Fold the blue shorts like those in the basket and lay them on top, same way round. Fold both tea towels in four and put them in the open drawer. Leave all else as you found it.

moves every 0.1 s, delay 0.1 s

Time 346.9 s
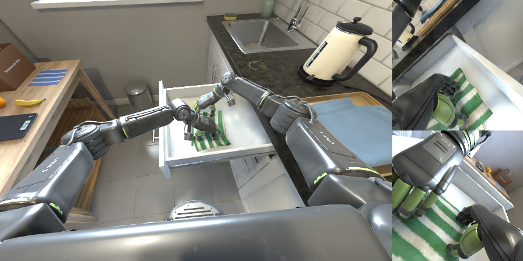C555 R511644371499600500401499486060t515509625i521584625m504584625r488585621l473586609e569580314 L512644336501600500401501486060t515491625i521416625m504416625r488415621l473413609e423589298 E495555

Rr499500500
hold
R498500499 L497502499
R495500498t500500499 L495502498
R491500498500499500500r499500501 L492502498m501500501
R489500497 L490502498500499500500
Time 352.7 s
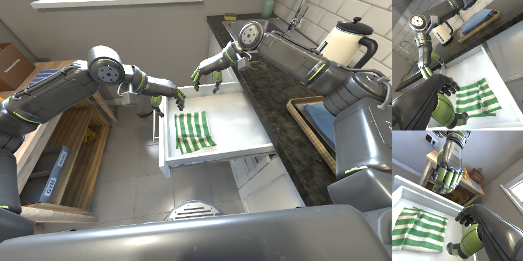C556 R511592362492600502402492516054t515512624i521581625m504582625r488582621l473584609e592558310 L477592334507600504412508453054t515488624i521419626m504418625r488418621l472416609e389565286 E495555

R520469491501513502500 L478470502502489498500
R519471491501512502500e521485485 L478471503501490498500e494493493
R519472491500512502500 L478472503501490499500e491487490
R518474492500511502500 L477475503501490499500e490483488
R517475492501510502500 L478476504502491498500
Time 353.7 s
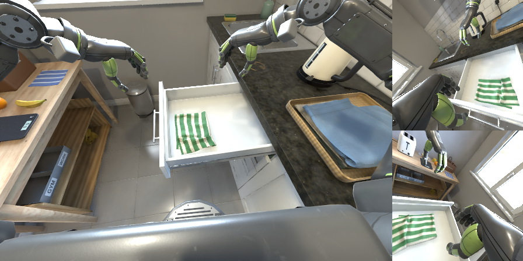C555 R530565354487599509419484556055t515512624i521581625m504582625r488582621l473584609e613545293 L452565339510599512436516425054t515488624i521419626m504418625r488418621l472416609e377554273 E495555

R512484493501507501500 L482484503501494499500
R507490495500505501500 L489490501501496499500
R503495497 L496496500500498500500
hold
hold
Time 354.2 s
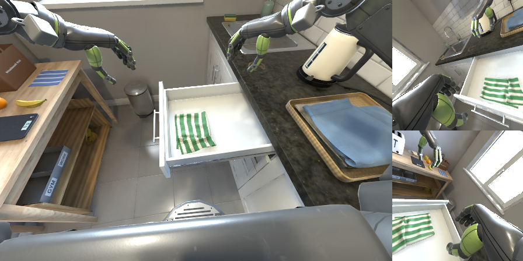C555 R534561352486598511424482562055t515512624i521581625m504582625r488582621l473584609e616544290 L447561340511599513441517421054t515488624i521419626m504418625r488418621l472416609e376552271 E495555

hold
hold
L501498498
hold
L501499498
hold
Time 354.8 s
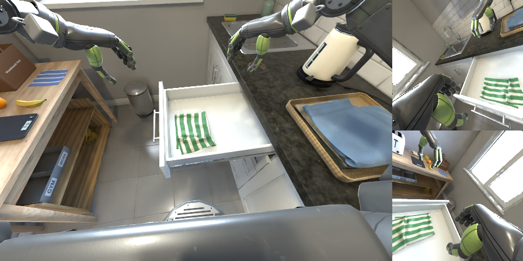C555 R534561352486598511424483562055t515512624i521581625m504582625r488582621l473584609e616544290 L447561340510599513441517421054t515488624i521419626m504418625r488418621l472416609e376552271 E495555

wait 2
R500499499 B499499498
B497497493
L501499499 B495495486
B493493479
B490490473
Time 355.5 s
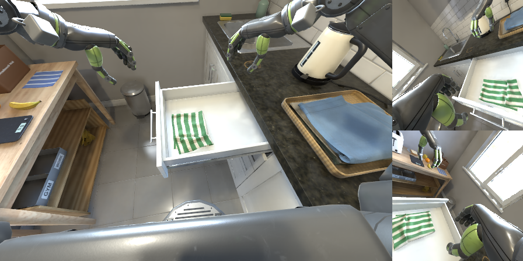C556 R534561352487599511423483562055t515512624i521581625m504582625r488582621l473584609e615544291 L447561340511599513441517421054t515488624i521419626m504418625r488418621l472416609e376552270 E495555

B488488468
B486486463
B484484456
B482482451
B480481446
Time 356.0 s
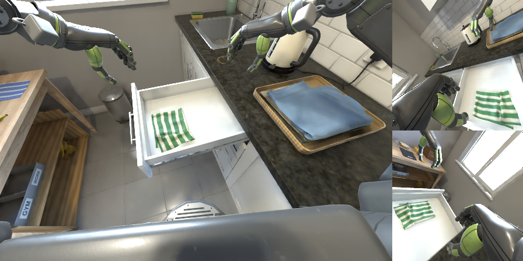C556 R534561352487598511423483562055t515512624i521581625m504582625r488582621l473584609e614544293 L447561340511599513441517421054t515488624i521419626m504418625r488418621l472416609e375552269 E495555

B478480442
B476478437
B475476433
B474475430
B472474427
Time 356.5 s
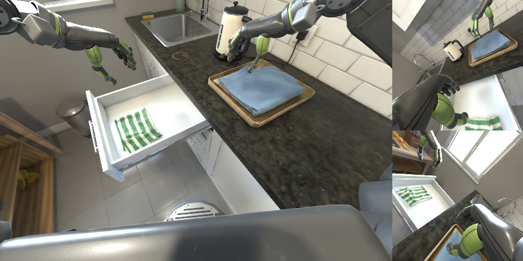C555 R534561352486598511424483562055t515512624i521581625m504582625r488582621l473584609e613544294 L447561340510599513441517421054t515488624i521419626m504418625r488418621l472416609e374552268 E495555

B470473423
B470473422
B469472418
B469471418
B468471417
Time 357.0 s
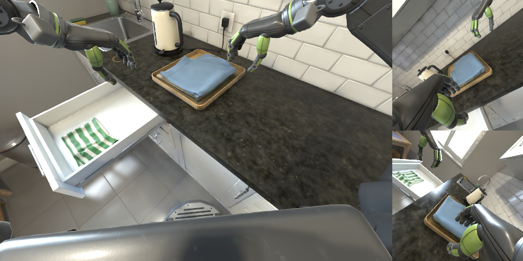C556 R534561352486598511424483562055t515512624i521581625m504582625r488582621l473584609e612544295 L447561340510599513441517421054t515488624i521419626m504418625r488418621l472416609e373552268 E495555

B468471417
B468471416
B468471416
B469472419
B469472420
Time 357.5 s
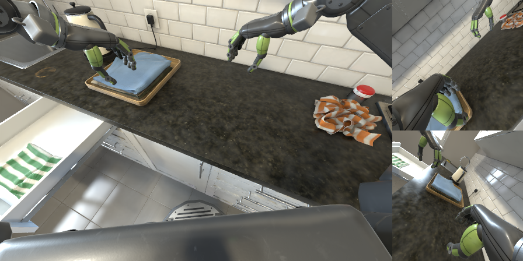C556 R534561352486598511424482562055t515512624i521581625m504582625r488582621l473584609e612544295 L447561340510599513441517421054t515488624i521419626m504418625r488418621l472416609e373552268 E495555

B469472421
B471473423
B472474425
B473476430
B474476432
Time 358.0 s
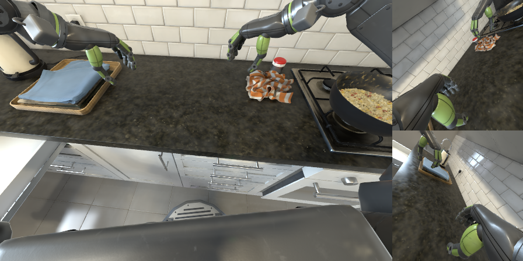C556 R534561352486598511424482562055t515512624i521581625m504582625r488582621l473584609e615544290 L447561340510599513441517421054t515488624i521419626m504418625r488418621l472416609e376552271 E495555

B476477436
B478479441
B479481445
B482482451
B484484456
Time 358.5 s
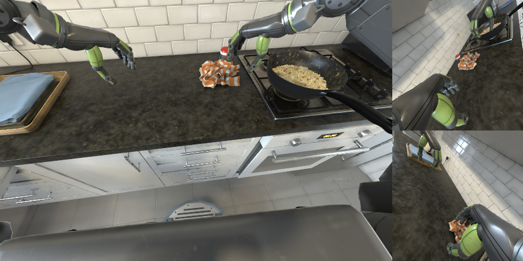C555 R534561352486598511424482562055t515512624i521581625m504582625r488582621l473584609e613544293 L447561340510599513441517421054t515488624i521419626m504418625r488418621l472416609e374552269 E495555

B486486462
B488488467
B490490472
B492492479
B495495486
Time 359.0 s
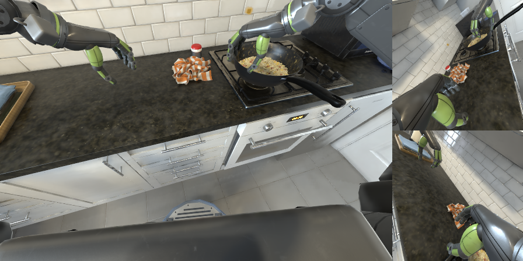C555 R534561352486598511424482562055t515512624i521581625m504582625r488582621l473584609e614544292 L447561340510599513441517421054t515488624i521419626m504418625r488418621l472416609e375552271 E495555

B497497491
hold
hold
hold
hold
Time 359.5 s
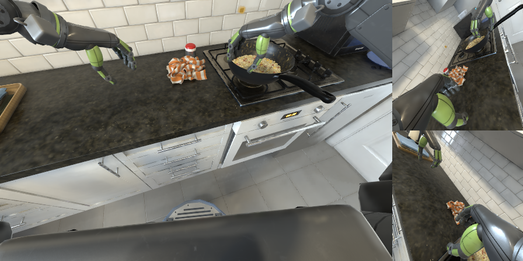C555 R534561352486598511423483562055t515512624i521581625m504582625r488582621l473584609e616544290 L447561340510599513441517421054t515488624i521419626m504418625r488418621l472416609e377552271 E495555

hold
hold
E490491
E473473
E459459
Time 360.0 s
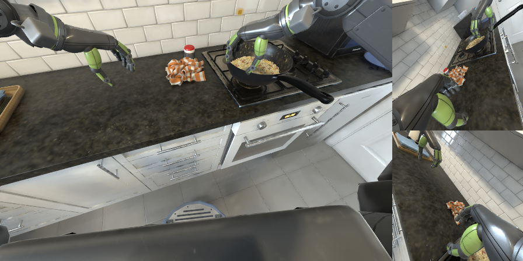C553 R529562353486598510421483559055t515512624i521581625m504582625r488582621l473584609e613545294 L443562337510599514444517419054t515488624i521419626m504418625r488418621l472416609e375553265 E493553

E461461
hold
hold
hold
hold
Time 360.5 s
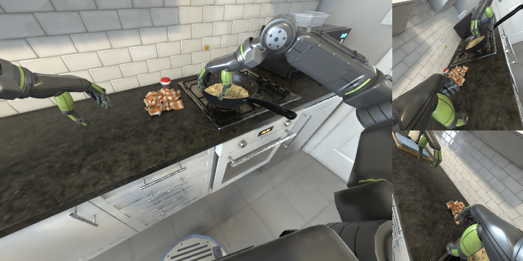C546 R513564354485598508414483548055t515512624i521581625m504582625r488582621l473584609e604548308 L429564328508599515455517412054t515488624i521419626m504418625r488418621l472416609e372556247 E485545

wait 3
R500496499 L491501501
R500493499 L481504503499501501500
R500491499 L476505504
R500489499 L474505504499501501500
R500488498 L471505505498502501500
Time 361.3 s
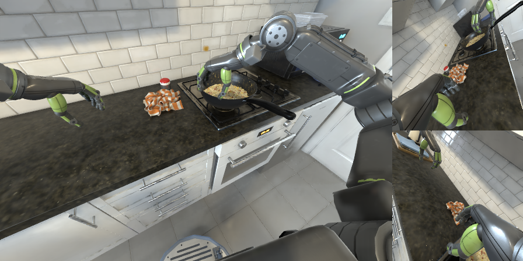C545 R512562354485599508414483548055t515512624i521581625m504582625r488582621l473584609e603547308 L421566329507599514454515412054t515488624i521419626m504418625r488418621l472416609e371557244 E485545

R500488498 L469506506498502501500
R501488499 L467507506498501501500
R501487499 L465507506498501501500
R500487499 L465507506498502502500
R500487499 L465508506498502502500
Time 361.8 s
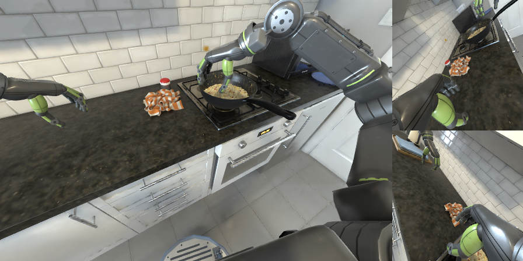C545 R512556354485598508414483548055t515512624i521581625m504582625r488582621l473584609e602545309 L404570332506599510452512413054t515488624i521419626m504418625r488418621l472416609e370558243 E485545

R500487499 L467507507
R501488499 L468507506499501501500
R501489499 L472506505498501502500
R501490498 L475505505498501502500e503497509
R501491499 L477503505499501501500e503496509
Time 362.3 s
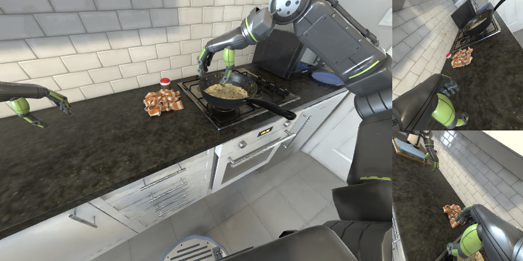C545 R512549354485598508414483548055t515512624i521581625m504582625r488582621l473584609e600542310 L385575336504600506449507414054t515488624i521419626m504418625r488418621l472416609e372559247 E485545

R501492499 L480503503499501501500e503498507
R501494499 L488502501e502499505
Le500498502
L501498499
hold
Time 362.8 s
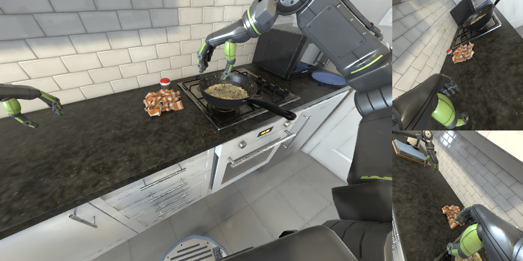C545 R512546354485598508414483548055t515512624i521581625m504582625r488582621l473584609e599541310 L377577337503600504448505415054t515488624i521419626m504418625r488418621l472416609e372558248 E485545

hold
hold
R501500499 L501499500
hold
R502500499
hold
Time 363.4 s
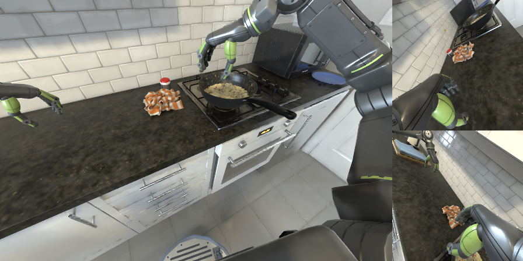C545 R512546354485598508414483548055t515512624i521581625m504582625r488582621l473584609e599541310 L377576338503600504448505415054t515488624i521419626m504418625r488418621l472416609e372557248 E485545

hold
hold
B502500496
B507500485
L501499501 B515499469
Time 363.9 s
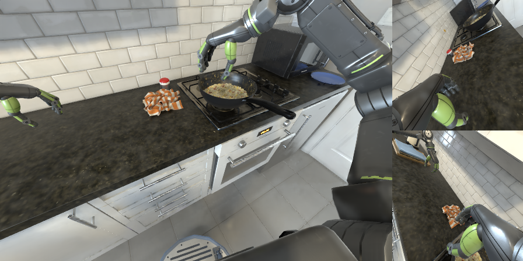C545 R513546354485598509414483548055t515512624i521581625m504582625r488582621l473584609e599541311 L377576338503600505448505415054t515488624i521419626m504418625r488418621l472416609e372557248 E485545

B522498454
R501501504 B528498442
B531498435
B532497433
B531497436
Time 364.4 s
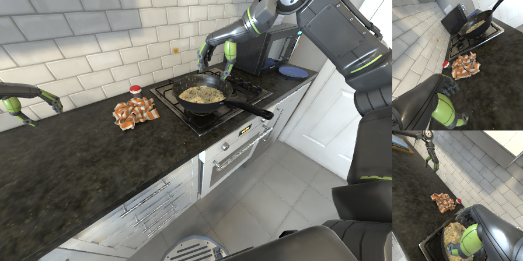C546 R513547355485599508414483548055t515512624i521581625m504582625r488582621l473584609e600541310 L378576338503600504448505415054t515488624i521419626m504418625r488418621l472416609e373557249 E485545

B528498441
B523499450
B517499464
B510499479
hold
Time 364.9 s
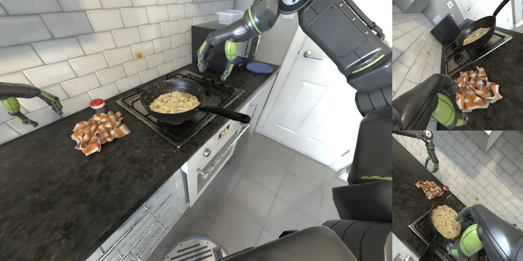C546 R513546354485598508414483548055t515512624i521581625m504582625r488582621l473584609e599541309 L378576337503600504448505415054t515488624i521419626m504418625r488418621l472416609e372557246 E485545

hold
hold
hold
hold
hold
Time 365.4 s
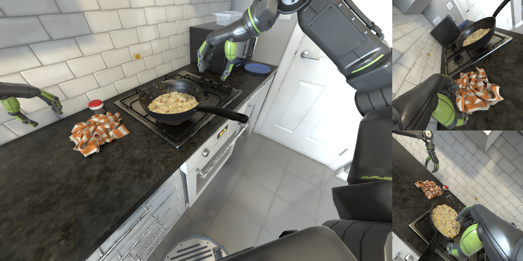C545 R513546354485598509414483548055t515512624i521581625m504582625r488582621l473584609e599541311 L377576338503600504448505415054t515488624i521419626m504418625r488418621l472416609e372557249 E485545

hold
hold
hold
hold
E507500
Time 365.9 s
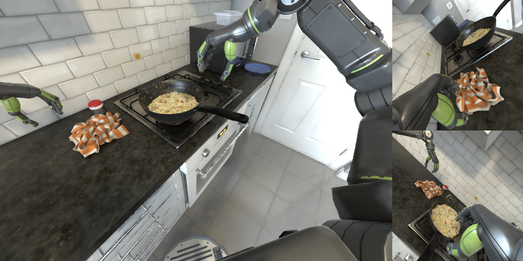C545 R513546354485598508414483548055t515512624i521581625m504582625r488582621l473584609e599541310 L377576338503600504448505415054t515488624i521419626m504418625r488418621l472416609e372557249 E485545

E530500
E561500
E587500
E598500
E587500
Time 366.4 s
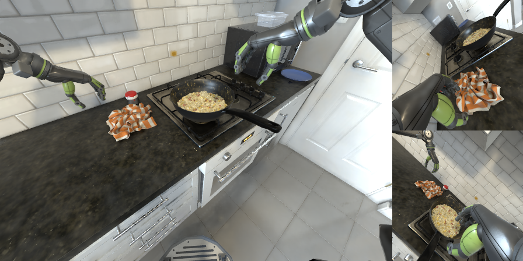C545 R551546344488598513433483572055t515512624i521581625m504582625r488582621l473584609e620541275 L418576371504600503424505436054t515488624i521419626m504418625r488418621l472416609e385557288 E503545

E558500
hold
hold
hold
hold
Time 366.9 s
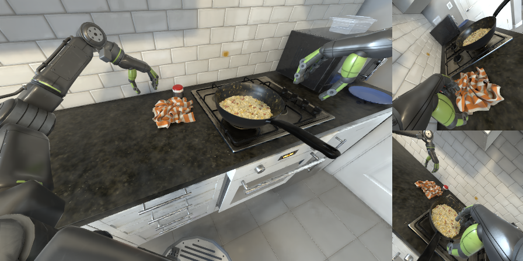C545 R573546331491598515449483584055t515512624i521581625m504582625r488582621l473584609e626541250 L448576385504600502412505452054t515488624i521419626m504418625r488418621l472416609e399557310 E515545

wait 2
L502500496500496500500t500495500i500505500m500505500r500505500l500504500
L504501494500491500500t500488500i500512500m500512500r500512500l500512500
L505501492500490500500t500496500i500501500m500501500r500506500l500506500
L506501492500489500500t501486498i500506499m500503499r500505500l500505500
L506502492500488500500t500497500i500504500m500505500r500503500l500503500
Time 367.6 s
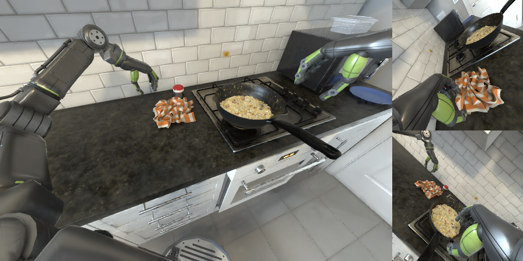C545 R573546331491598515449483584055t515512624i521581625m504582625r488582621l473584609e626541250 L449577383504600503418505444039t515480624i521426626m504426625r488427622l472425609e396558308 E515545

L506502492500488500500i500506500m500505500
L506502492500488500500t500501501m500504500l500502500
L506503492500487500500t501489498i500506498m500502499
L506504491500485500500t500501500i500501500m500501500
L507504491499484500500t500502500i500499500
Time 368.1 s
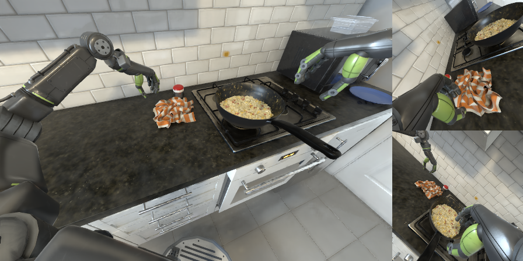C545 R573546331491598515449483584055t515512624i521581625m504582625r488582621l473584609e626541250 L453578379503600504433505426027t515474624i521432625m504430625r488430622l472428609e392558304 E515545

L508505491499484500500
L508505491500484500500
L507506491500484501500
L507506491499483501500
L508506492499483500500
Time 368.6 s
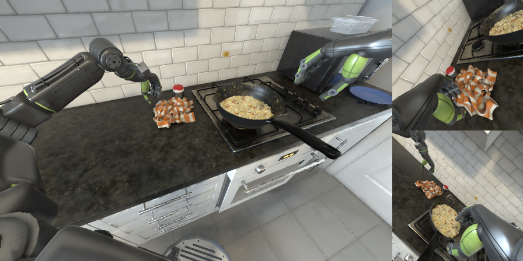C545 R573546331491598515449483584055t515512624i521581625m504582625r488582621l473584609e626541250 L456582375502600504459504409030t515475624i521431625m504430625r488430622l472428609e391559303 E515545

L507506493500483500500
L507507493500484500500e506498506
L507508493499484500500
L506507493499485500500
L506507494500486500500
